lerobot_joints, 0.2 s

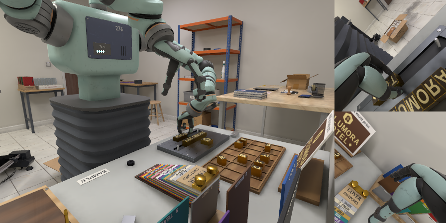R joints 100 52 -97 118 -147 82 -104, 467 -86 250, 0 0 -100, 100 0 0, 81, tips 13 -10 103, 18 89 104, 3 90 105. L joints 44 50 -70 105 126 -114 -82, 271 207 31, 0 1 -100, 100 0 0, 17, tips 13 -19 104, 13 -59 105, 6 -38 53. Torso joints 322. Base. Camera 713 -421 303, -64 74 -22, 76 65 0
{"right_j1.pos": 100.3, "right_j2.pos": 51.6, "right_j3.pos": -96.7, "right_j4.pos": 118.5, "right_j5.pos": -147.3, "right_j6.pos": 81.6, "right_j7.pos": -104.2, "right_grip.pos": 100, "right_thumb_x.pos": 12.6, "right_thumb_y.pos": -10.3, "right_thumb_z.pos": 103.3, "right_index_x.pos": 17.8, "right_index_y.pos": 89.0, "right_index_z.pos": 104.3, "right_middle_x.pos": 3.4, "right_middle_y.pos": 89.6, "right_middle_z.pos": 105.3, "left_j1.pos": 44.3, "left_j2.pos": 49.7, "left_j3.pos": -70.4, "left_j4.pos": 104.6, "left_j5.pos": 126.5, "left_j6.pos": -113.5, "left_j7.pos": -81.5, "left_grip.pos": 21, "left_thumb_x.pos": 12.8, "left_thumb_y.pos": -18.9, "left_thumb_z.pos": 104.3, "left_index_x.pos": 12.6, "left_index_y.pos": -59.3, "left_index_z.pos": 105.2, "left_middle_x.pos": 5.8, "left_middle_y.pos": -38.0, "left_middle_z.pos": 52.7, "t1.pos": 321.7, "forward.pos": 0.0, "left.pos": 0.0, "turn_left.pos": 0.0}

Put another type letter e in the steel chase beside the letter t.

{"right_j1.pos": 100.3, "right_j2.pos": 51.6, "right_j3.pos": -96.7, "right_j4.pos": 118.5, "right_j5.pos": -147.3, "right_j6.pos": 81.7, "right_j7.pos": -104.2, "right_grip.pos": 100, "right_thumb_x.pos": 12.6, "right_thumb_y.pos": -10.3, "right_thumb_z.pos": 103.3, "right_index_x.pos": 17.8, "right_index_y.pos": 89.0, "right_index_z.pos": 104.3, "right_middle_x.pos": 3.4, "right_middle_y.pos": 89.6, "right_middle_z.pos": 105.3, "left_j1.pos": 45.5, "left_j2.pos": 51.1, "left_j3.pos": -70.2, "left_j4.pos": 106.3, "left_j5.pos": 128.3, "left_j6.pos": -113.3, "left_j7.pos": -80.1, "left_grip.pos": 22, "left_thumb_x.pos": 13.0, "left_thumb_y.pos": -19.1, "left_thumb_z.pos": 104.3, "left_index_x.pos": 12.7, "left_index_y.pos": -60.0, "left_index_z.pos": 105.2, "left_middle_x.pos": 5.8, "left_middle_y.pos": -38.0, "left_middle_z.pos": 57.7, "t1.pos": 321.7, "forward.pos": 0.0, "left.pos": 0.0, "turn_left.pos": 0.0}
